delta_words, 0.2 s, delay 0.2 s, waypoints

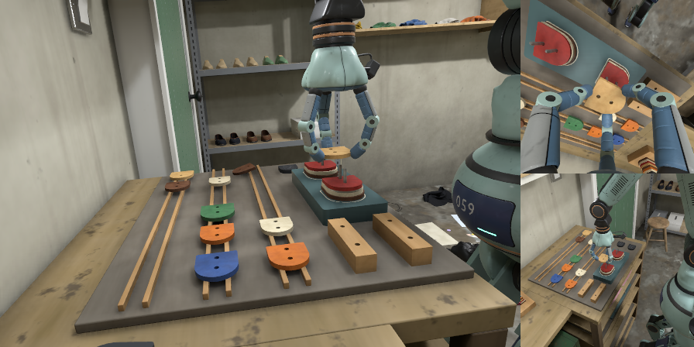R 107 116 511, -1 100 1, 11 1 -99, 48, tips 0 -32 146, 28 16 147, -28 16 146. Base. Camera 229, -2 28 96, 100 7 0

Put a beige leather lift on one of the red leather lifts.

R right 14 down 10 near 4 tipaway 0 close 15t500516494i480488491m519489492 B500499500
